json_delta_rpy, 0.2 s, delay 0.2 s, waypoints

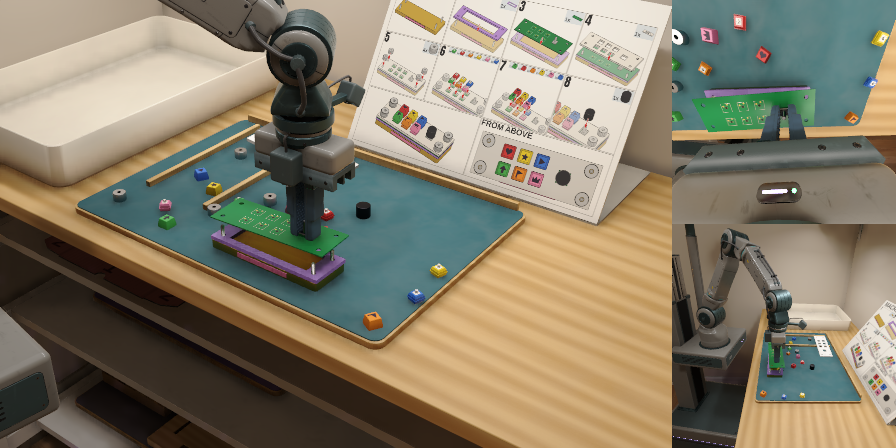R 451 -267 853, 0 0 -100, 23 -97 0, 11. Camera -167 -991 1428, 58 63 -52, 73 -68 0

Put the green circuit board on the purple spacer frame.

{"arm": {"position": {"x": -5.5, "y": 0.5, "z": -7.8}, "rotation": {"roll": -0.1, "pitch": 0.2, "yaw": -2.5}, "grip": 0.06}}
